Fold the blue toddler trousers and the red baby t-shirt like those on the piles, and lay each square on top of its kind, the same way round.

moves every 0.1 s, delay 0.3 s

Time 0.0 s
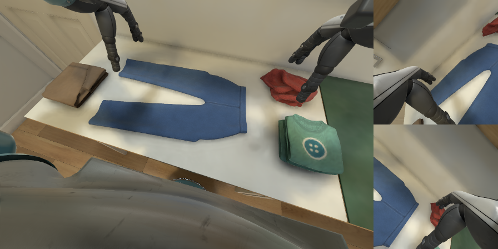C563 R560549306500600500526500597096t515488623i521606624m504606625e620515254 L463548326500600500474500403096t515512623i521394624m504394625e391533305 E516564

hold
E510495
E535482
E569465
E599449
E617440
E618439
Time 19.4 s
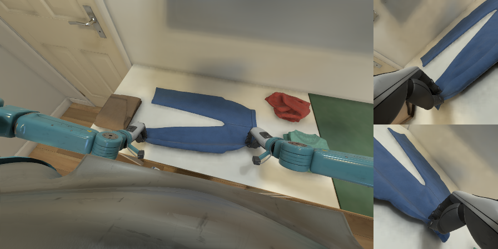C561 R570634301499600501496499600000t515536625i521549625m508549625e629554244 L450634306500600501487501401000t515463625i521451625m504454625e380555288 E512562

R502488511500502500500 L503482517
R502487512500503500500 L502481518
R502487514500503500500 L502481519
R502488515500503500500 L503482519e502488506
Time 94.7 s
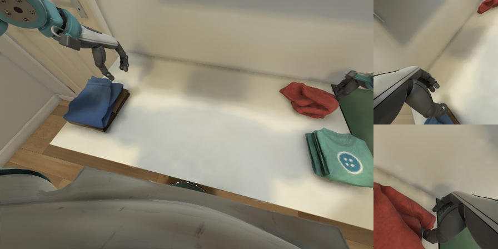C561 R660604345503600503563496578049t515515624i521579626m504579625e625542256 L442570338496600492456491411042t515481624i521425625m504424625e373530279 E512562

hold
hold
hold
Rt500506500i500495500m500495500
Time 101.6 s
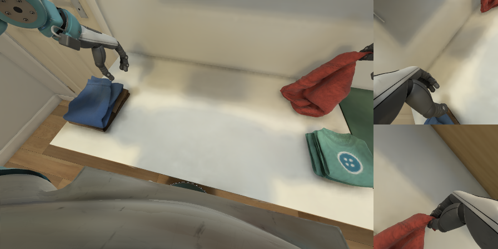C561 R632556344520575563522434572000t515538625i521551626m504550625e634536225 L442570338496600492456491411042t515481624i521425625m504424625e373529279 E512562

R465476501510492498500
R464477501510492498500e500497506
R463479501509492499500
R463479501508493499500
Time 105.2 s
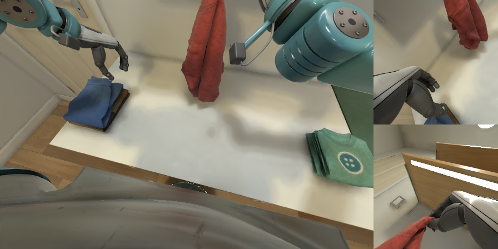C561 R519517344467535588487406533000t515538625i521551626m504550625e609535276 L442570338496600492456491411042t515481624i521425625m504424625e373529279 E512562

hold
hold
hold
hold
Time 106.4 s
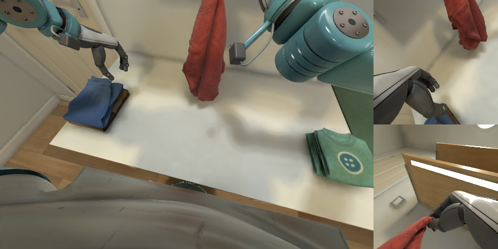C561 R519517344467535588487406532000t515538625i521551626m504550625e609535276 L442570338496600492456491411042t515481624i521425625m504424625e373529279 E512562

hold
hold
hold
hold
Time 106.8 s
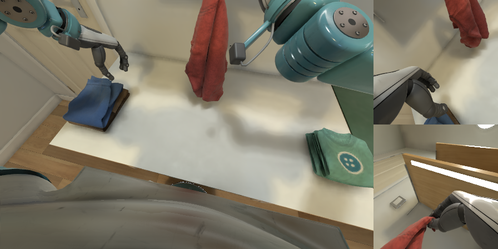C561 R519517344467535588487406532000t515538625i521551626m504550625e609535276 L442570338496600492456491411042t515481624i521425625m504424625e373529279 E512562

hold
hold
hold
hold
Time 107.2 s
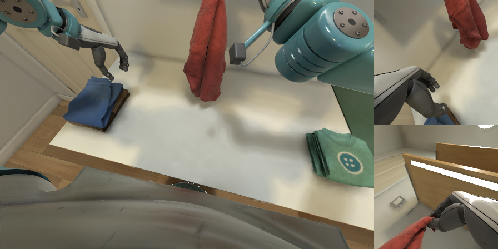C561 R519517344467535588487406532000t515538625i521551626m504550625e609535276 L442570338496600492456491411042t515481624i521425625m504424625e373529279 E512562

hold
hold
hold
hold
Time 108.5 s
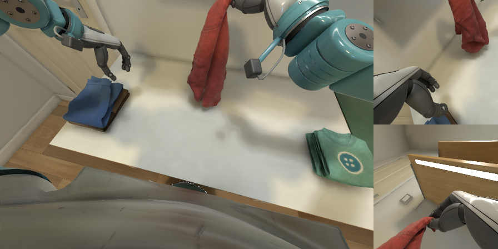C561 R523525341461542582482409538000t515538625i521551626m504550625e616537269 L444570337496600492454491411042t515481624i521425625m504424625e374529281 E512562

R515517491494496497500 L507500498500501500500
R517518491493496497500 L507499498500501500500
R518518490494496496500 L507499499500502500500
R520517488494496496500 L507499499
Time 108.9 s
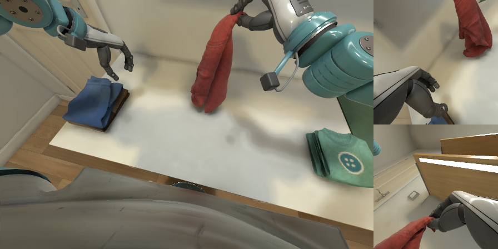C561 R528532338458549576476413543000t515538625i521551626m504550625e621537262 L447569337496600492453491412042t515481624i521425625m504424625e375528282 E512562

R522518487493496496500 L508500498500501500500
R523518487493497496500 L508500498500501500500
R524519486493497495500 L509499498500502500500
R525519485493497495500 L509499498
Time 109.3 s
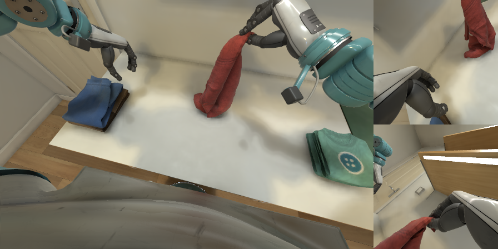C561 R536540334457558569468419549000t515538625i521551626m504550625e627536252 L450569336495600493451491413042t515481624i521425625m504424625e376528284 E512562

R525519484492497494500 L509499498500501500500
R525520484492498494500 L509499498500502500500
R524521484492498494500 L509499498
R522520485492498495500 L508499498500501499500e503495504
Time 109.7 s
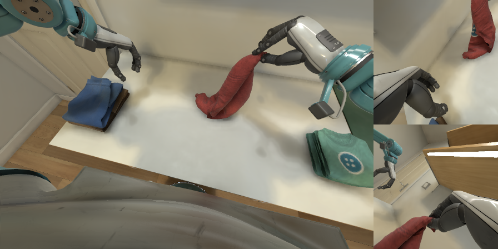C561 R546549327458567561461426555000t515538625i521551626m504550625e632533239 L453569335495600493450491414042t515481624i521425625m504424625e378527286 E512562

R520518486493499495500 L508499499500501500500
R518517487493499495500e499484485 L507500499500502500500e503497505
R516515490494500495500e500493486 L506500499
R515513491495500496500e500505487 L505499499
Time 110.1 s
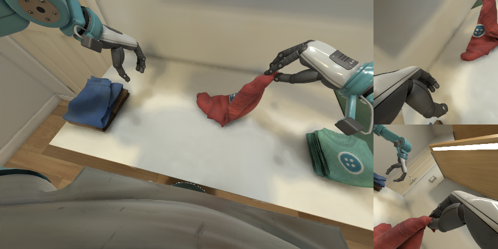C561 R556557320462577551454436561000t515538625i521551626m504550625e633527227 L457568335495600493448491415042t515481624i521425625m504424625e379526289 E512562

R515514489494499496500e501513486 L506499499500501500500
R517517486493498495500e501520483 L508499498
R519519484492498494500m501490494 L508500498500501500500
R520519484493499494500 L508499498500502500500
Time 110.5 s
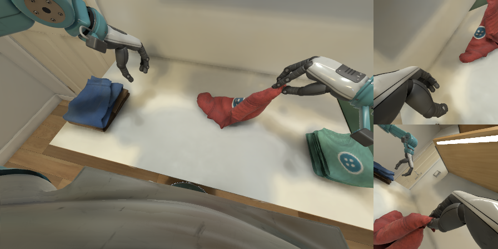C561 R564564316467583545450444566000t515538625i521551626m504550625e633525221 L460568334495600493447491416042t515481624i521425625m504424625e381525291 E512562

R520518486493499494500 L508499498
R519518487493500495500e499511487 L508499499500501500500
R518518488494500495500e499507488 L507500499500501500500
R516517488494500495500e499505490 L507500499500501500500
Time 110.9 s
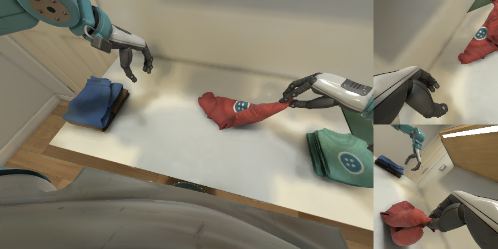C561 R572571309472589536445455570000t515538625i521550626m505550625e634534213 L463568333495600493445491417042t515481624i521425625m504424625e383525293 E512562

R515517489494500496500e500503492 L506500498500501500500
R515516490495500496500e500501493 L506500499500501500500
R514515491495500496500 L506499499500501500500
R513514491495500496500 L506499499500501500500
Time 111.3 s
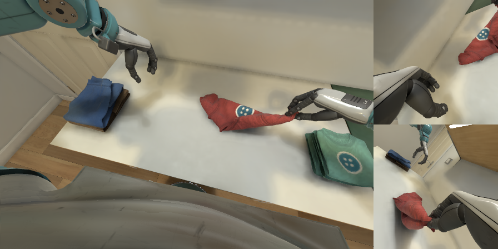C561 R580580304479594527442465573000t515538625i521550626m506550625e633538208 L466568333495600493444491418042t515481624i521425625m504424625e385524295 E512562

R513514492496500496500 L505499499500501500500
R512514492496500497500 L505500499500501500500
R511513492496500497500 L505500499500501500500
R510513493496500497500 L505500499
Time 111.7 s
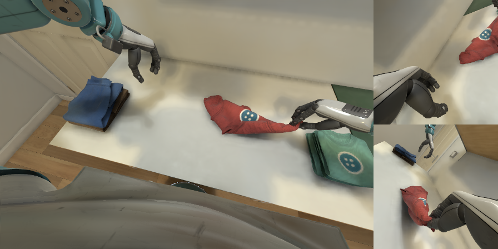C561 R586586299484597521440474576000t515538625i521550626m506550625e632539205 L469568333495600493442491419042t515481624i521425625m504424625e387523297 E512562

R509511494496500497500 L504499499500501500500
R505506497
hold
R500500500
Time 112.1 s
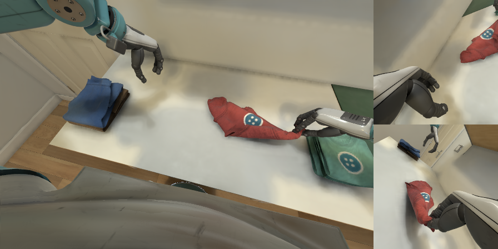C561 R590591296488598516439480577000t515538625i521550626m506550625e632539203 L471568332495600493441491420042t515481624i521425625m504424625e388523298 E512562

hold
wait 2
L507501500500503499500t500499500i500501500
L514503501501507499500t500495500i500503500m500501500
L519504502501509500500t500498500i500501500m500500501
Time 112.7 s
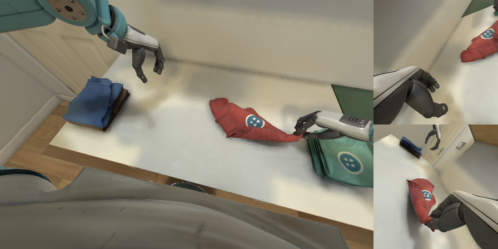C561 R592594295490599513439483577000t515538625i521550626m506549625e632539203 L471567332495600493441491420042t515481624i521425625m504424625e388523298 E512562

L520505502501509500500t500501500m500501500
L521505502501510499500i500499500m500501500
L522506502501511498500
L524508502501511498500
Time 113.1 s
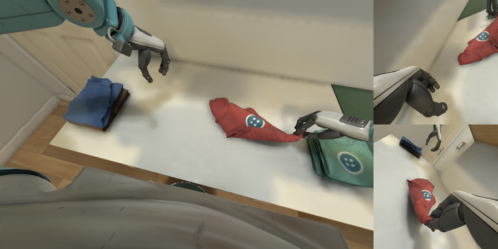C561 R592594295490599513439483577000t515538625i521550626m506549625e632539203 L476568333495600494434492425038t515479624i521427625m504425625e391523301 E512562

L525510502501512499500e517502512
L527512502501512499500e518501512
L528514502501512498500
L529515502501513498500
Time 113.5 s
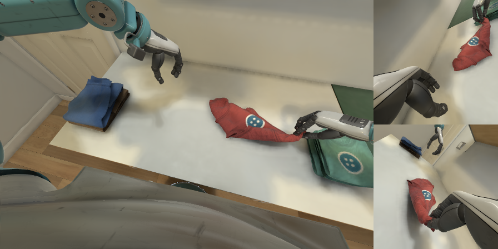C561 R592593295490599513439483577000t515538625i521550626m506549625e632539203 L486571334495600497424494436040t515481624i521426625m504426625e397525306 E512562

L529517502501513498500
L528518502501512498500
L527518502501512498500
L526518501501511498500
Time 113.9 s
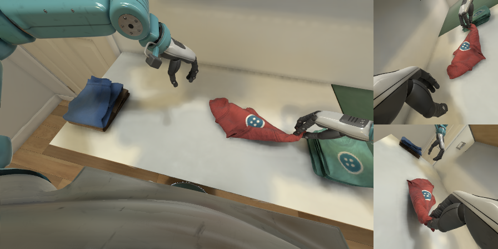C561 R592593295490599513439483577000t515538625i521550626m506549625e632539203 L498577335497600498413496451040t515481624i521426625m504426625e406527312 E512562

L525519501501510497500
L523520501501509497500
L521521501500508498500
L519521500500507498500
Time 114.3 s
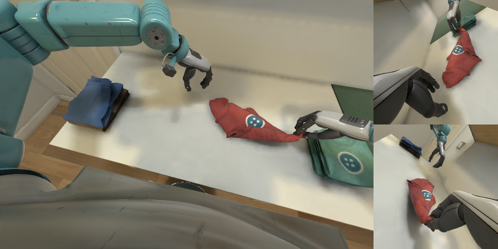C561 R592593295490599513439483577000t516538625i521550626m506549625e632539203 L509584335499600500406499467040t515481624i521426625m504426625e416532316 E512562

L517521500501507498500e515511503
L515520500501506498500
L514518500500505499500
L512518500500504499500
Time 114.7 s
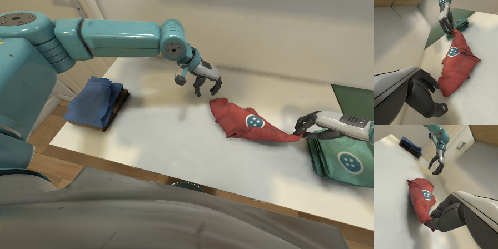C561 R592593295490599513439483577000t516538625i521550626m506549625e632539203 L519593336502600500402502479040t515481624i521426625m504426625e423539318 E512562

L511516500501503499500
L506510500501502499500
hold
L500500501
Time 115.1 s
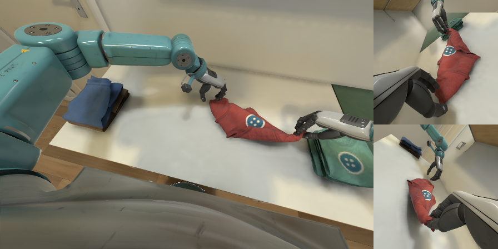C561 R592593295490599513439483577000t516538625i521550626m506549625e632539203 L525601336504600500401504487040t515481624i521426625m504426625e429543319 E512562

hold
hold
hold
L499503500
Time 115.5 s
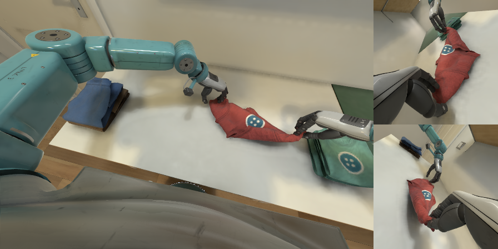C561 R592593295490599513439483577000t516538625i521550626m506549625e632539203 L526604336505600501401505489040t515481624i521426625m504426625e431545319 E512562

L499506500
L498509500499500501500
L498510500
L498509500500500501500
L498507501
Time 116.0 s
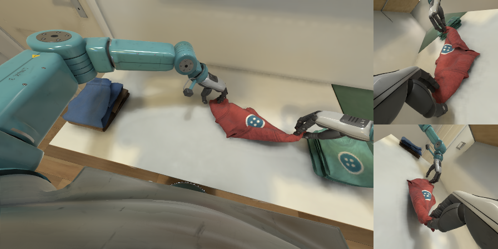C561 R592593295490599513439483577000t516538625i521550626m506549625e632539203 L526605336505600501401505489040t515481624i521426625m504426625e431546319 E512562

L499504501
hold
hold
hold
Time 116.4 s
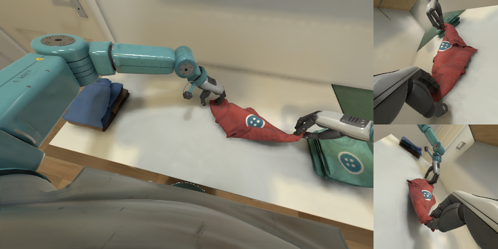C561 R592593295490599513439483577000t516538626i521550626m506549625e632539203 L525608336504600501401504489040t515481624i521426625m504426625e431547318 E512562

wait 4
Lt499500500
hold
Lt500495500i500505500m500505500
hold
L501501500i500505500m500505500
Lt500496500i500505500m500505500
Lt500496500i500505500m500505500
Lt500496500i500505500m500505500
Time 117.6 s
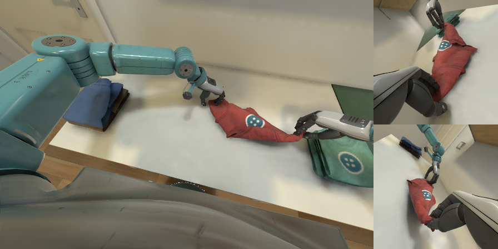C561 R592593295490599513439483577000t516538625i521550626m506549625e632539203 L525609336504600501401504489034t515478624i521429625m504429625e431548318 E512562

Lt500496500i500505500m500505500
Lt500495500i500505500m500505500
Lt500495500i500506500m500505500
Lt500495500i500506500m500505500
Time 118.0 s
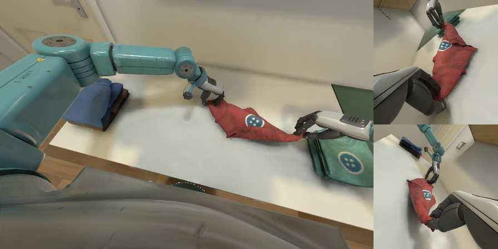C561 R592593295490599513439483577000t516538625i521550626m506549625e632539203 L526609336504600501401504488025t515475624i521434625m504435625e431548318 E512562

Lt500495500i500506500m500505500
Lt500495500i500507500m500505500
L499501500t500495500i500507499m500505500
Lt500495500i500508499m500505500
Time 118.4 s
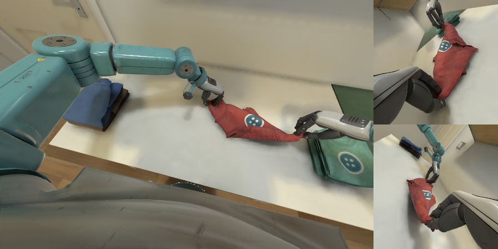C561 R592593295490599513439483577000t516538625i521550626m506549625e632539203 L526609336504600501401504489013t515469625i521440626m504441625e431548318 E512562

Lt500495500i500507499m500505500
Lt500494500i500507499m500506500
Lt500493499m500506499
Li499503499m500502499
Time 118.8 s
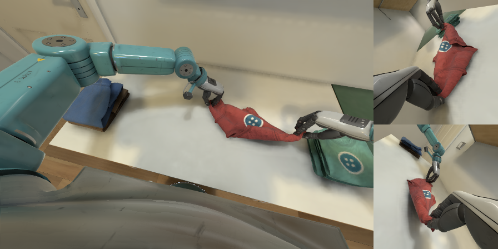C561 R592593295490599513439483577000t515538625i521550626m506549625e632539203 L526609336504600501401504489002t516464625i522447626m504447626e431548318 E512562

Lt501483494i498511496m501505497
Lt502471488i497518492m501509495
Lt504462481i496525487m501512493
hold
hold
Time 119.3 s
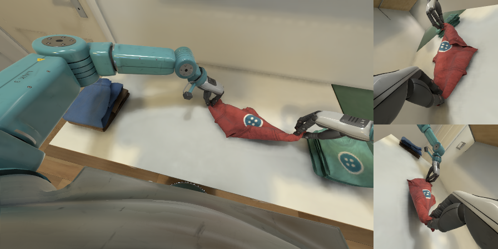C561 R592593295490599513439483577000t515538625i521550626m506549625e632539203 L526609336504600501401504489000t515463626i522450626m504451625e431548318 E512562

L501501500
hold
L501501500
L501501500
L502501500
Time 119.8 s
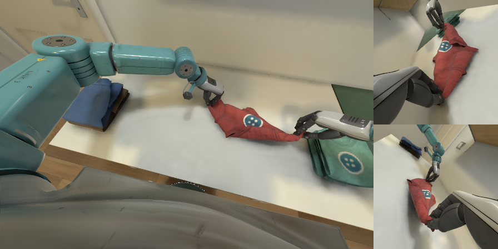C561 R592593295490599513439483577000t516538625i521550626m506549625e632539203 L526609336504600501401504489000t516462625i522450626m506452625e431548318 E512562

hold
hold
L501502500
L502502500
hold
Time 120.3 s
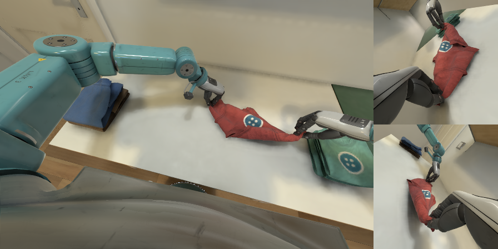C561 R592593295490599513439483577000t515538625i521550626m506549625e632539203 L526609336504600501401504488000t516462625i522450626m506452625e432548318 E512562

L502502500
hold
L502502500
hold
hold
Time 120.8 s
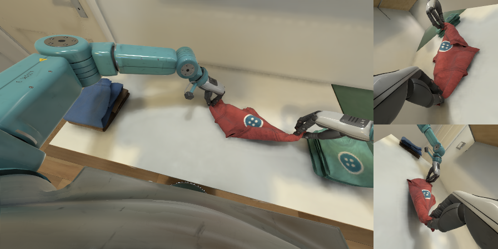C561 R592593295490599513439483577000t515538625i521550626m506549625e632539203 L527609336504600501401504488000t516462625i522450626m506452625e432548318 E512562

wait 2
R500494502501500501500 L499494500500499499500
R500488505502501501500 L497486500500498498500
R501485506503502502500 L496480500500497497500e489488500
R500485505503502502500 L495479499500496497500
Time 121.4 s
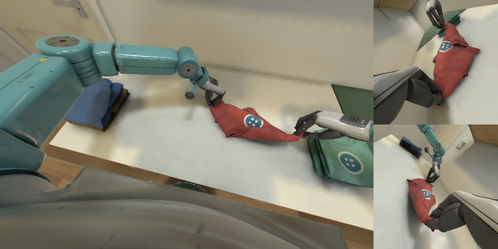C561 R592593295490599513439483577000t515538625i521550626m506549625e632539203 L527609336504600501401504489000t516462625i522450626m506452625e433548319 E512562

R500485506503501502500 L494479499501496496500
R499484507503501502500 L494478499501496496500
R499483507503501503500 L493477500501496495500
R499482507504501503500 L493476500501495495500
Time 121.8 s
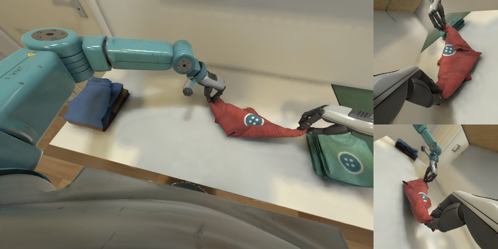C561 R592588297488598517441479578000t515538625i521550626m506549625e632539203 L525602336507600501401507484000t516462625i522450626m506452625e429544319 E512562

R498481508505501503500 L491475501501495494500
R496480509506502504500 L489474501501494493500
R495478509506502504500 L487473501502493491500
R494478509506501505500 L486473501503493490500e474494491
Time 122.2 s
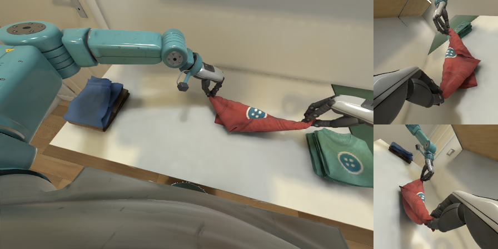C561 R592581300484596522443473578000t515538625i521550626m506549625e632539203 L523592336514599504403514478000t516462625i522450626m506452625e422541318 E512562

R493477510508501505500 L484472501503493490500
R492477511508501505500 L483472502504492489500
R491476511508501505500 L482472502504492489500
R491475512508502506500 L482472502505491489500
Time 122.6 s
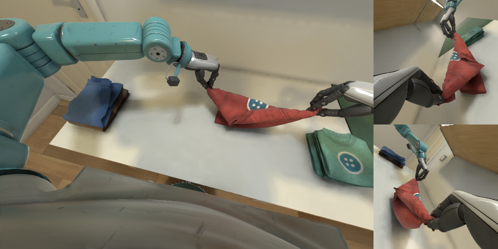C561 R590571304479593530447463576000t515538625i521550626m506550625e632538204 L518581337525596509409527470000t516462625i522450626m506452625e412539315 E512562

R491475511509502506500 L482471502505491489500
R491476511509502505500 L483471502505492489500
R490477511508502505500 L483472502505492490500
R490477511507501505500 L484473502505492491500
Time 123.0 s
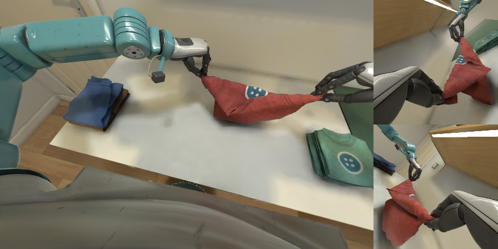C561 R586561310473587541452450572000t515538625i521550626m506550625e632537205 L511568338539590519418543462000t516462625i522450626m506452625e401539309 E512562

R491478510507501505500 L485473502506492491500
R491479510508502505500 L485474502506492492500
R490480510508502504500 L486476502505492492500
R491481509507502504500 L487477502505493493500
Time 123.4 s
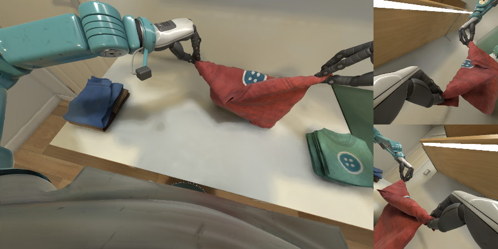C561 R581551314467579552457439567000t515538625i521550626m506550625e633536208 L504556339548582530431557456000t516462625i522450626m506453625e393541303 E512562

R491483508506502504500 L488479501505493493500
R492484508506502503500 L488480501506493494500e492498493
R492485508506501503500 L489481501505494495500
R492485507505501503500 L490482501505495495500
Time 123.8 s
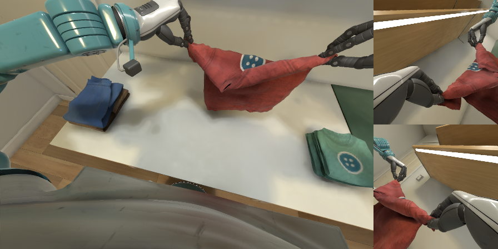C561 R577542319464571561463430561000t515538625i521550626m506550625e633534211 L499545340553573543443568454000t515462625i522450626m506453624e388542299 E512562

R493486507505502503500 L490484501505495495500
R493487506505502503500 L491485501504495495500
R494489506505501503500 L492486502504495496500
R494490505504501502500 L492487501504495497500
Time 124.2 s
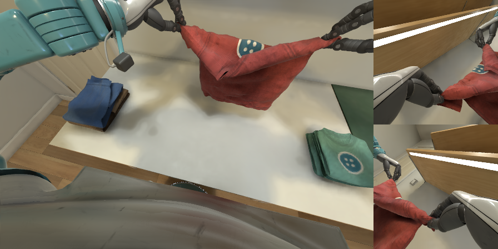C561 R574535322462564567468423556000t515538625i521550626m506550625e634532214 L494536341555565553453576455000t515462625i522450626m506453624e385541296 E512562

R496493503 L495492501503497498500
hold
L500500500
hold
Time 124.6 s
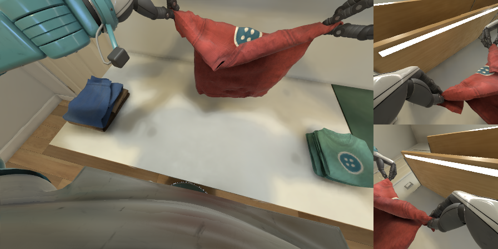C561 R571530325461558571472419551000t515538625i521550626m506550625e634531218 L490530341554558560461581457000t515462625i522450625m506453624e384541294 E512562

hold
L500500500
hold
hold
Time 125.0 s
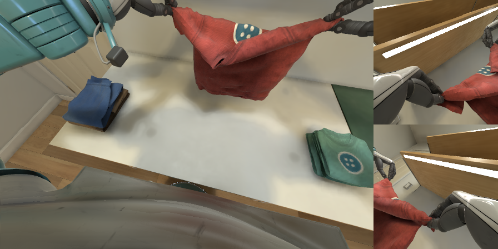C561 R570529325462558572472419551000t515538625i521550626m506550625e634531218 L490529342554557562462582457000t515462625i522450625m506453624e384541294 E512562

hold
hold
hold
hold
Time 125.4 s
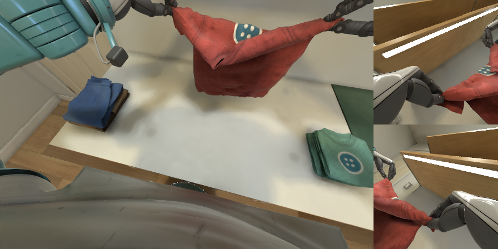C561 R570529325462558572472418551000t515538625i521550626m506550625e634531218 L490529342554557562462582457000t515462625i522450625m506453624e384541294 E512562

hold
hold
hold
hold
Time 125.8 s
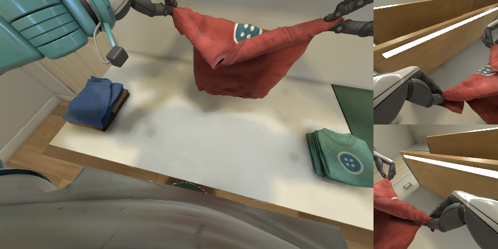C561 R570529325462558572472418551000t515538625i521550626m506550625e634531218 L490529342554557562462582457000t515462625i522450625m506453624e384541294 E512562

hold
hold
hold
hold
